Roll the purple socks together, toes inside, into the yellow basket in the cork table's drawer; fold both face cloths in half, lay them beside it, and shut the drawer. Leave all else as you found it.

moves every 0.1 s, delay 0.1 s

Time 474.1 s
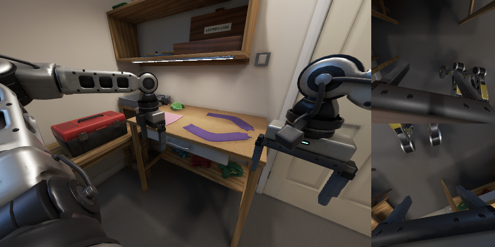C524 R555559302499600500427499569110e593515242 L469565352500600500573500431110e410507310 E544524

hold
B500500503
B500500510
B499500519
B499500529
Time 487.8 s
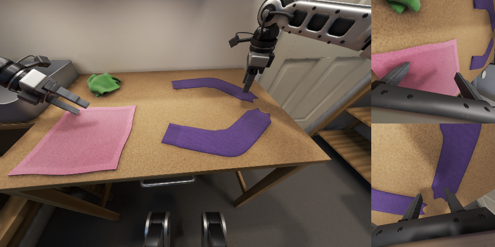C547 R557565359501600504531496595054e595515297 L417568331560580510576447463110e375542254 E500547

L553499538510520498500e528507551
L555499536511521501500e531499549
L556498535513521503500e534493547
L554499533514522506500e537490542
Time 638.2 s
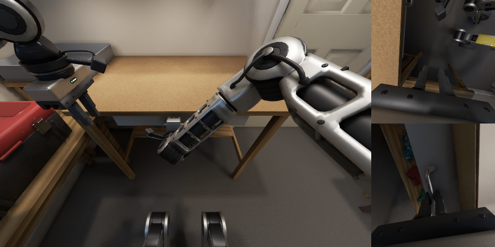C547 R489601345498544590499410544010e541526307 L436562311500600500502500400026e380526268 E500547

hold
R500500500500500500500
hold
R500499497
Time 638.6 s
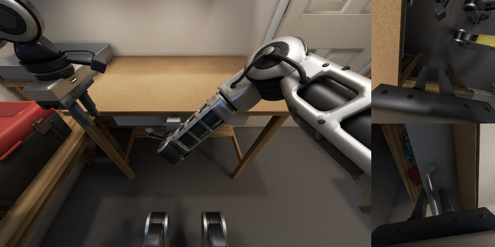C547 R489601345498545589499410545029e541526307 L436562311500600500502500400026e380526268 E500547

R500495489
R500490479501500500500
R501487473502500500500
R501486470
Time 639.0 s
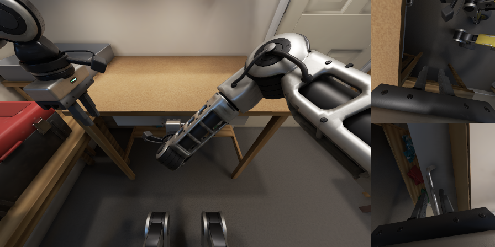C547 R489598339498544590499410544029e540525307 L436562311500600500502500400026e380526268 E500547

R500486467498500500500
R500484464496500500500
R501483461495501500500
R501484463494501499500e494490497
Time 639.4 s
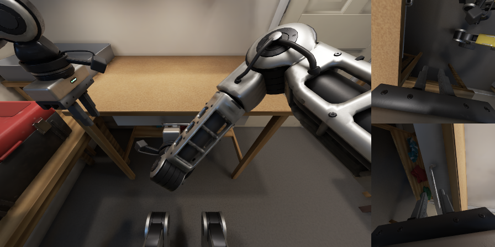C547 R490592324497547588499412547029e539522306 L436562311500600500502500400026e380526268 E500547

R500490478
R500496493
hold
hold
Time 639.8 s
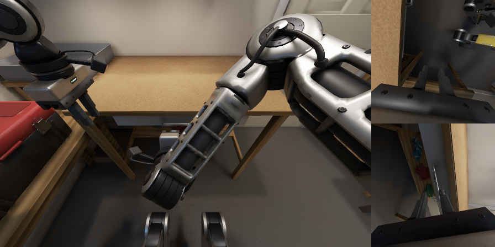C547 R490588316498550586498414550029e537519305 L436562311500600500502500400026e380526268 E500547

hold
hold
hold
hold
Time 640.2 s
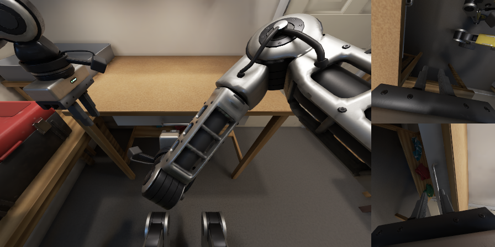C547 R490588316498550586498414550029e537519305 L436562311500600500502500400026e380526268 E500547

hold
hold
hold
hold
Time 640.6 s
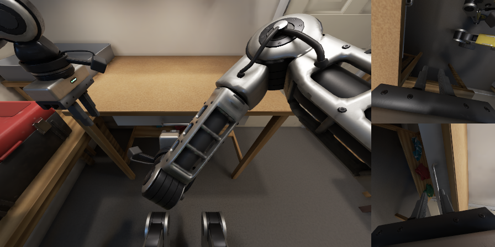C547 R490588316498550586498414550029e537519305 L436562311500600500502500400026e380526268 E500547

done
